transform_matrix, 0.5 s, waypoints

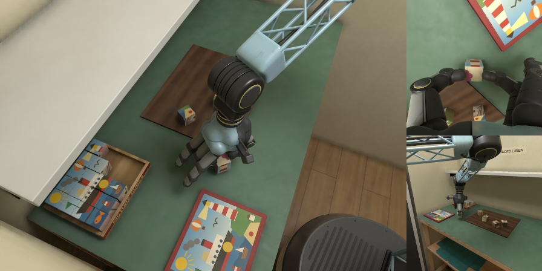R 636 129 55, -1 7 -100, 54 84 5, 32, tips 0 -29 158, 30 111 168, 0 26 160, -30 111 168. Camera 482 459 738, 29 -45 -84, -83 -56 1
matrix: -0.839 0.544 -0.012 0.636 0.542 0.838 0.066 0.129 0.046 0.049 -0.998 0.055; gripper: 0.032; thumb: 0.000 -0.029 0.158; index: 0.030 0.111 0.168; middle: 0.000 0.026 0.160; ring: -0.030 0.111 0.168

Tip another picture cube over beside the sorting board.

matrix: -0.977 -0.126 -0.170 0.624 -0.132 0.991 0.024 0.115 0.166 0.046 -0.985 0.054; gripper: 0.017; thumb: 0.000 -0.027 0.157; middle: 0.000 0.023 0.159
